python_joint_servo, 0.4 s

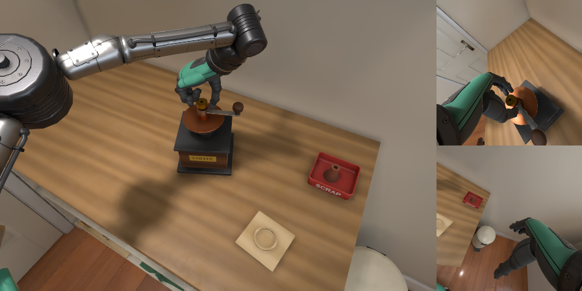R joints 103 57 -57 124 -102 103 -119, 441 -170 1130, 0 0 -100, 100 0 0, 96, tips 15 -12 123, 21 106 124, 4 106 125, -13 107 122, -28 104 102. L joints 125 38 -119 69 87 -113 134, 567 368 1019, 0 0 -100, 39 -92 0, 36, tips 15 -22 125, 24 -72 126, 7 -72 125, -10 -41 66, -21 -39 59. Torso joints 215. Base. Camera 270 3 1429, 43 46 -78, 70 -71 -3
right.servo_j([1.804, 0.991, -0.993, 2.171, -1.779, 1.805, -2.075])
right.gripper.move(0.096)
right.move_thumb(0.015, -0.012, 0.123)
right.move_index(0.021, 0.106, 0.124)
right.move_middle(0.004, 0.106, 0.125)
right.move_ring(-0.013, 0.107, 0.122)
right.move_little(-0.028, 0.104, 0.102)
left.servo_j([2.176, 0.658, -2.077, 1.197, 1.522, -1.972, 2.334])
left.gripper.move(0.036)
left.move_thumb(0.015, -0.022, 0.125)
left.move_index(0.024, -0.072, 0.126)
left.move_middle(0.007, -0.072, 0.125)
left.move_ring(-0.010, -0.041, 0.066)
left.move_little(-0.021, -0.039, 0.059)
torso.move(0.215)
base.move(0.000, 0.000, 0.000)

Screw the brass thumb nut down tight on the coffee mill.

right.servo_j([1.804, 0.990, -0.994, 2.171, -1.779, 1.805, -2.074])
left.servo_j([2.189, 0.397, -2.459, 0.779, 2.034, -2.010, 2.584])
left.move_little(-0.021, -0.039, 0.060)
